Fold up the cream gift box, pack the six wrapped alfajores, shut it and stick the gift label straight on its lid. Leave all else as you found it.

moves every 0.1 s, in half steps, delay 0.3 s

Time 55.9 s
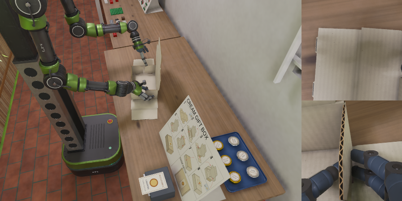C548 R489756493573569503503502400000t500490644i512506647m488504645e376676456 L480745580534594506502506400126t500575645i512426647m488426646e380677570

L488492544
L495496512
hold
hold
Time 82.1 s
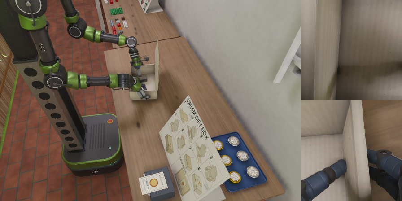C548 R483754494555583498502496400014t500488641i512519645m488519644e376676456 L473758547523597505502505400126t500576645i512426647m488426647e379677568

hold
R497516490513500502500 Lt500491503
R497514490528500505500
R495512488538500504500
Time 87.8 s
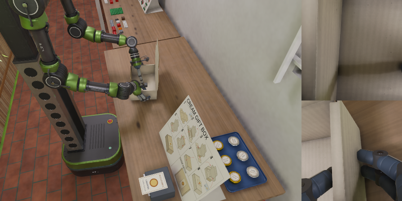C548 R483754493554581523502525403005t500493642i512514644m488517644e376676458 L474758547523597504501504400126t500575646i512426647m488426647e379677568

R497500503462500498500
R497502503463500497500t500516491i500488495m500486495 Lt500493502
R497502503466500497500t500517490i500486494m500486494
R498502501477500498500t500518490i500485494m500485494
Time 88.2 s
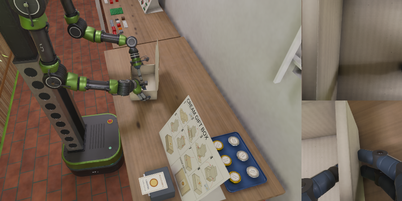C548 R483754493554583512502513401004t500494642i512515645m488516644e375676457 L474758547523597505502504400126t500575646i512426647m488426647e379677568

Ri500484493
hold
hold
hold
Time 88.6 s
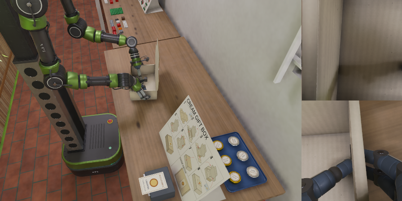C548 R483754493555583495502493400003t500495641i512516645m488515645e376676455 L474758547523597505502504400126t500575645i512426647m488426647e379677568

R497504500507500496500t500513494i500488496m500490496
R497508500513500491500t500510496i500491497m500492497
R497512500519500489500t500507497i500493497m500494498
R497514500520500486500t500505498m500494498 Lt500493503
R496516501514500485500t500504499i500493498m500495498
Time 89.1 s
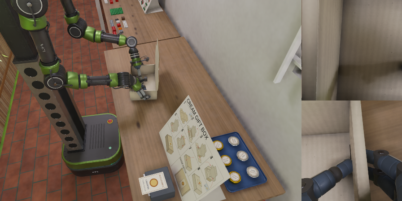C548 R483754493555583495502493400003t500495641i512516646m488515645e376676455 L474758547523597505502504400126t500575645i512426647m488426647e379677568

R496518501506500482500t500503499i500494498
R496518501500500484500i500495499m500495499
R496514501497500484500t500503499i500496499m500496499 L497506503
R496514501495500485500 L497496505
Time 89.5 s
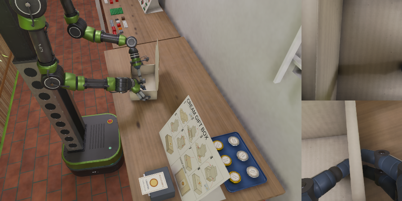C548 R483755493563577503501503400005t500495642i512517645m488517645e373676455 L474758547523597505502505400126t500575646i512426647m488426647e379677568

R494516502495498485500 L497482508
R494518502495498485500t500502499i500497499m500498500 L499458514
R494518502 L500442516t500499501
R493518501 L500452513t500505498
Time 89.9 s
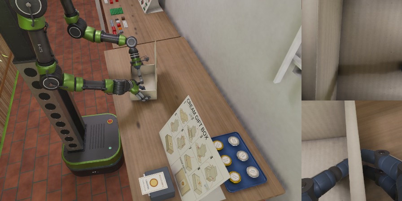C548 R483756493569572502501501400005t500494642i512517645m488517645e372676454 L473757547523597505502505400126t500574646i512426647m488426647e379677568

Rt500503499i500496499 L498474507t500506498
hold
Lt500502499
L502500499
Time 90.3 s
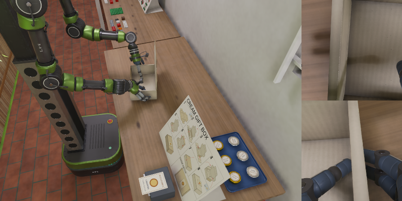C548 R484756493571570500503497400006t500494643i512517645m488517645e372676454 L473749550523597507502506400126t500572647i512426647m488426647e376677568

hold
hold
hold
L502500499
L503500497
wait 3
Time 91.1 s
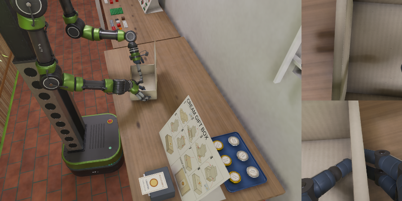C548 R484756493571570500504497400006t500494643i512517645m488517645e372676454 L473749550523597507502507400126t500575646i512426647m488426647e376677568

Ri500497499 Lt500496500i500504500m500504500
Rt500501500i500499500m500499500 Lt500488500i500512500m500512500
Rt500499500i500501500m500501500 Li500511500
R493518501t500498500i500502500m500502500 Lt500490499i500510499m500510499
Rt500496500i500503500m500504500 Lt500490499i500511499m500510499
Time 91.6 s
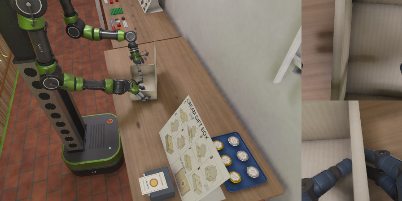C548 R484756493571570500504497400006t500494643i512517645m488517645e372676454 L473749549523597507502507400125t500572646i512429647m488429647e376677568

Rt500496500i500505500m500505500 Lt500489500i500511500m500511500
Rt500482502i500513501m500513501 Lt500488500i500512500m500512500
Rt500473502i500520501m500520501 Lt500497500i500501500m500501500
Rt500473502i500520501m500520501 Lt500492500i500506500m500506500
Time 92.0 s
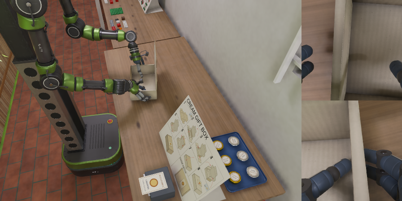C548 R484756493571570500503496400012t500491643i512520646m488520645e372676454 L473749550523597507502507400095t500557645i512445646m488444646e376677568

Rt500482500i500512500m500512500 Lt500497500i500504500m500503500
Rt500491500i500504500m500504500 Lt500495500i500505500m500505500
Lt500496500i500503500m500503500
Lt500486499i500510500m500511500
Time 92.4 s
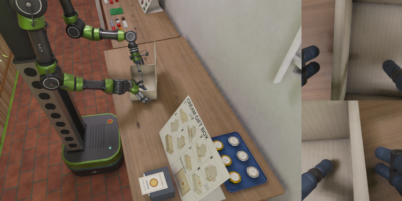C548 R484756493571570500503496400059t500463646i512540647m488540647e372676454 L473749550523597507502507400078t500548646i512452647m488452647e376677568

Lt500497500i500503500m500503500
R491518502 Lt500503500i500499500m500499500
L502498499i500497500m500497500
R491514502 L502490499
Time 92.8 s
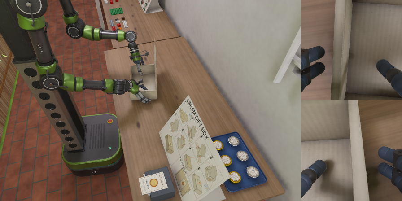C548 R484756493571570500503496400066t500458645i512542647m488542647e372676454 L473749550523597507502507400060t500538645i512460647m488460647e376677568

R486494502505502506500 L502454496
R480468498503502521500 L500414497500498500500
R479426497499498530500 L499396514500494497500
R481394493499500535500 L496408538500486497500
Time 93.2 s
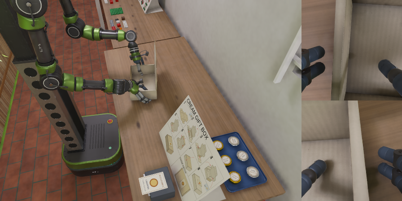C548 R484756493571571500503496400066t500458645i512542647m488542647e372676454 L473748549523597507502507400069t500544645i512458647m488458647e376677568

R477376491500502537500 L491446576500478494500
R477372488499500533500 L490480606501472492500
R488392474487496516500 L489502625501468492500
R499420459477488498500 L490510630502466490500
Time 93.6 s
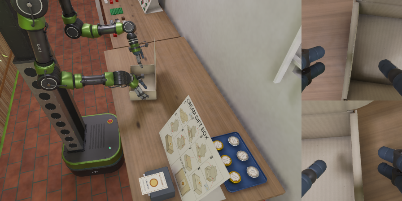C548 R480744493555583501504499400066t500458645i512542647m488541647e369675454 L474732553523597508507507400069t500544645i512458647m488458647e373677568

R507450447469484485500 L491510631502464490500
R510464444466482479500 L490510630505464490500
R510472444465480477500 L488510631505464490500
R510474444462480477500 L487512624506466492500
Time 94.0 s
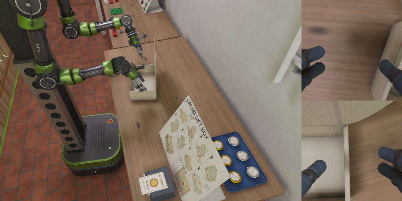C548 R478726488549587496508492401066t500458645i512542647m488541647e368675454 L473731574527596512526505404069t500544645i512457647m488458647e369677567

R509472445462480477500 L492508589505476493500
R508472448462480480500
R508470448463478481500
R507470447462478483500 L498500501
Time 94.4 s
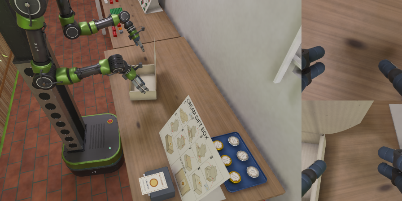C548 R480721478561578485517469406066t500458645i512542647m488541647e365674454 L471733596528594520546505411069t500544645i512457647m488458647e369677566

R507468447460478484500
R507468447460480487500
R510468447460480490500
R513468444458478491500
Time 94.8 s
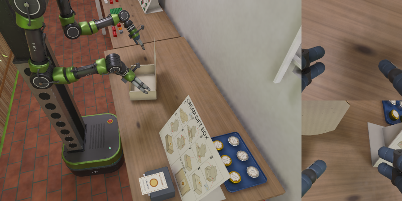C548 R483715468573565477525444421066t500458645i512542647m488541647e361673455 L471733600528593522548506413069t500544645i512457647m488458647e369677566

R516468445458478494500
R514468443458478494500
R512468443458478497500
R509470443457478499500
